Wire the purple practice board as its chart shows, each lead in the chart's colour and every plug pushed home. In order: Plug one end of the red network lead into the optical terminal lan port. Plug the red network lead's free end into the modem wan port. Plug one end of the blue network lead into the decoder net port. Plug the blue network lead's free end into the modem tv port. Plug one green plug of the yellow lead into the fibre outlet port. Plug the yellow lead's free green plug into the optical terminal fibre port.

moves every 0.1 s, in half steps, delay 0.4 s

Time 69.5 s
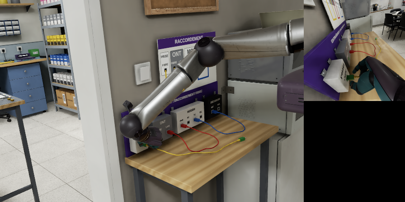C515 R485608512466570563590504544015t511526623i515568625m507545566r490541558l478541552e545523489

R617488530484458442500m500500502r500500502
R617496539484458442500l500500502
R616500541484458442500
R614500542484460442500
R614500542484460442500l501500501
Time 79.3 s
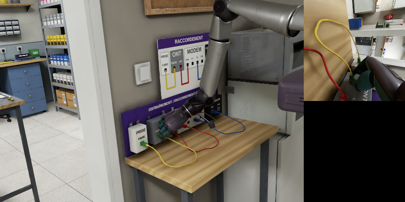C515 R502610531445568549435503424001t517535623i516557625m506545563r490543556l478542551e566488511

R488496524t501533484
R489496521
R491498516
R495498510
R497498508
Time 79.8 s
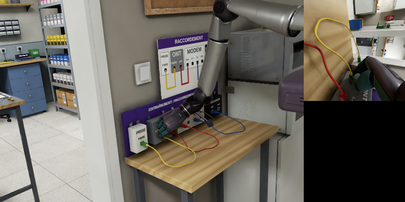C515 R501610532445568548436504423001t519535623i516557625m506545563r490543556l478542551e565489510

hold
hold
hold
R498498507t500526489i504472486
R500498506t500509497i501490496
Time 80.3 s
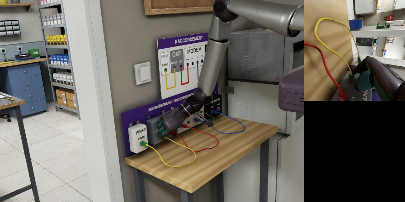C515 R501610532445568549436504423001t519535623i517557625m506545563r490543556l478542551e565488510

R503498503t500499500i500501500
R506496500t500497500i499503500
R514488491t500495500i500504500
R525474482t499497500m500500502r500499502l500499501
R548452469t498491501i499509500m500498503r500498503
R570434460t497481501i499519500m500498505r500497504l500498505
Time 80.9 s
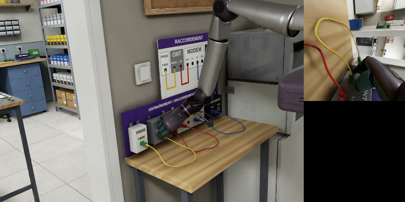C515 R501610532445568549436504423003t519534623i517559626m506545563r490543556l478542551e565488510

R596424461t497480501i499521500m500497505r500499505l500500504
R613424470m500500506l501499503
R626430482m500501506r500500503l501500502
R629436491r500500502l500500502
R632442497t499499500r500500502l500500502
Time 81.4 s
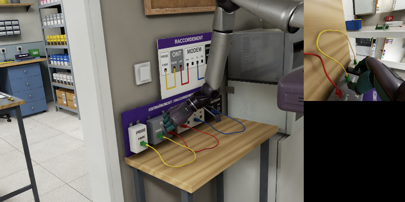C515 R509602527445567549436504423023t517520624i516574626m506543567r490540560l478540554e568480509

R624446500m500500501r500500502l500500502
R601458500r500500502
R573470500
R542482499r500500501l501500501
hold
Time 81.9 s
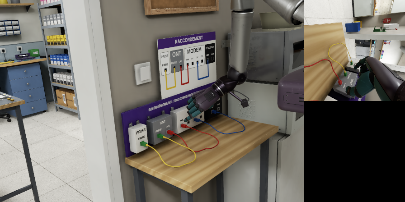C515 R535588525445567550436504423039t515509625i515584626m506544574r490541564l478540558e580464508

hold
hold
hold
R490508502t500511500i500489500
R474518506500502500500
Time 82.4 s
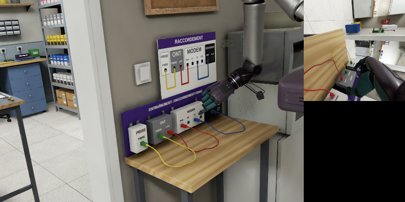C515 R546583525445567549436504423039t515509625i515585626m506543574r490540566l479540559e588458508

R449536511501504502500t500511500i500489500
R425550516499506503500t500510500i500492500
R407562520499508503500t500508500
R400568525499508503500t500503500i499494500
R403572533499510503500i500497499
R410570539499508503500t501507498i501490498m500500499r500500499l500500499
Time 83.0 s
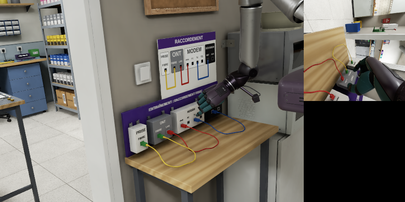C515 R541587526445567550435504424023t515520625i515573626m506543574r490540566l479540559e586461509

R431562539499508503500t500502500i500499500m500500501r500499500l500499500
R452552536499506503500r500500501
R470542528499504503500m500500501r500500501
R479536523499504503500
R487528516
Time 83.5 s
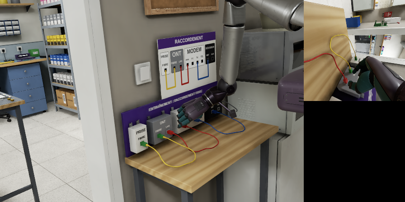C515 R521601533448567552431502428010t515528624i516564625m506543574r490540566l479540559e576476513

R491520510
hold
hold
hold
Rt500507500i500494500
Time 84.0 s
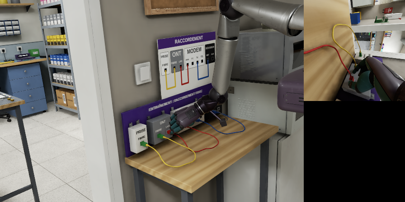C515 R515610538448567553429500430012t515527625i515566626m507543575r490540566l479539559e572487515

hold
Ri501494500
Rt500506500i501494500
Rt500505500i501494500
Rt500505500i501494500
Rt500506500i501493500
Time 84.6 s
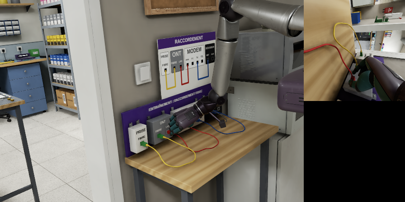C515 R514611539448567553428500430006t515532625i515562626m507543575r490540566l479539559e572488516

Rt500505498i500494498
Rt501514494i502485494m500500497r500500498l500501498
Rt503526489i505474488r500500497l501500497
Rt503529488i505471487m500500497
R499498503m500500497r500500497l501500497
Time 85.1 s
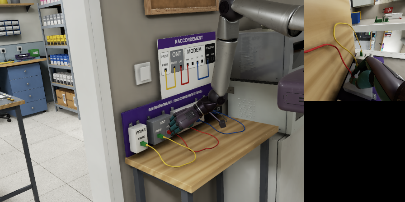C515 R514611538448567553428500430000t515537625i516556627m506543575r490540566l479539559e572488515

R496498506m500500497r500500497
R494500511i505472486m500500497l500500498
R490500514m500500497r500500497l500500498
R489500517
R487498518m500500497r500500497l500501498
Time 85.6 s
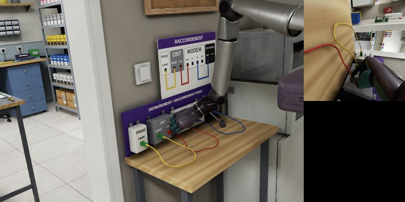C515 R514611538448567553428500430000t515539625i517554626m507543571r490540563l479539556e572488515

R486498520
R486498520m500500497r500501498l500501498
R487498518
R490500514
R495500508m500501499r499501499l500501499
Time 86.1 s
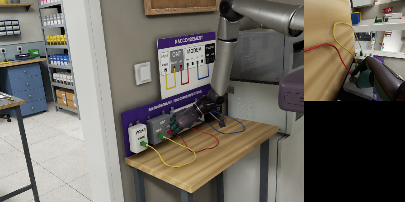C515 R514611539448568553429500430000t516539625i516554626m507543567r491540559l479539553e572489515

R498500505
R500500504
Rm500501499r500502499l500501500
hold
hold
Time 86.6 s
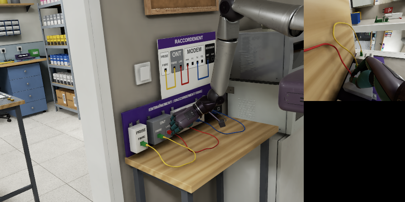C515 R514611539448568553429500430000t516539625i517554626m507544564r490541557l478541551e572488515

R500498504t502524489i505476488m500500501
R501498502t501510495i502490495m500498503r500498503l500499501
R504498500t500493499i500508499m500500506r500499505l501499504
R506500498t499487500i499514500m500499506r500498506l501498505
Rt499485500i498515499m500500505
R506496493t499489500i498510500r500500502
R512486487t500496500i499503500m500500502r500500502l500500502
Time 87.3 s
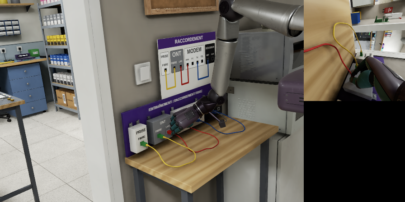C515 R514611539448567553428500430000t516539625i516555626m507545564r490543556l478542551e572488515

R524472478t500495500i500504500m500500502r500500502l500500502e515470499
R548448463t500485500i500515500r500500502
R572426453m500500502r500500502l500500502
R595412453m500500502
R613408459
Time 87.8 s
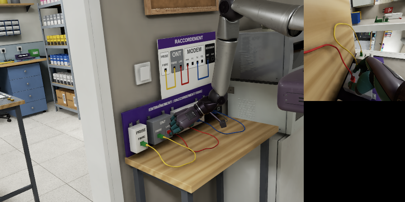C515 R515610538448567553428500430018t515524624i515570625m507544571r490541563l479540556e572488515

R622412471r500499501l500499501
R621418480
R600436487
R571454490l501500500
R541474495
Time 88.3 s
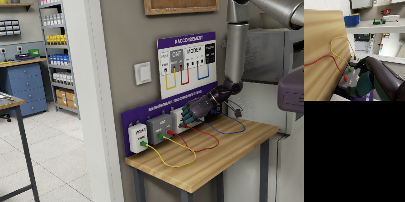C515 R527598531448567553428500430039t515510624i515584625m507544573r490541565l478540559e580472513

hold
hold
hold
hold
hold
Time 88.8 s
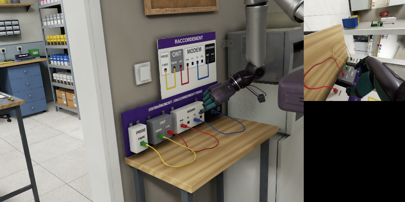C515 R549584527448567553428500430040t515509624i515585625m507544574r490540566l479539560e590459510

hold
hold
hold
hold
hold
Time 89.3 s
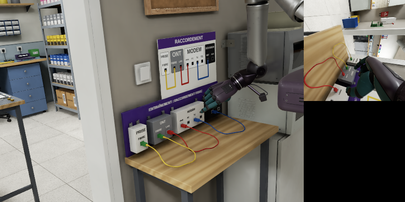C515 R549583527448567553428500430040t515509624i515585625m507544574r490540566l479539560e591459510

hold
hold
hold
hold
hold
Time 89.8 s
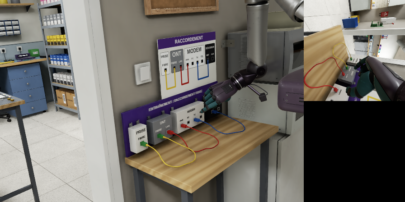C515 R549583527448567553428500430040t515509624i515585625m507544574r490540566l479539560e591459510

done
